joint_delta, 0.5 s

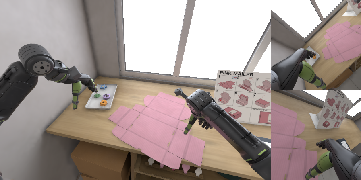R joints 65 12 -62 79 30 -106 86, 571 -67 907, -10 8 -99, 79 -59 -13, 96, tips 15 -12 123, 21 106 124, 4 106 125, -13 107 122, -28 104 102. L joints 28 71 7 123 72 -98 29, 402 381 1074, 0 0 -100, -100 0 0, 96, tips 15 12 123, 21 -106 124, 4 -106 125, -13 -107 122, -28 -104 102. Torso joints 409. Base. Head 23 35. Camera 104 37 1395, 76 32 -57, 39 -92 0

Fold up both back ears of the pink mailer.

R500500500500500499500500i500500500 L520483463470485514509500 B500500500
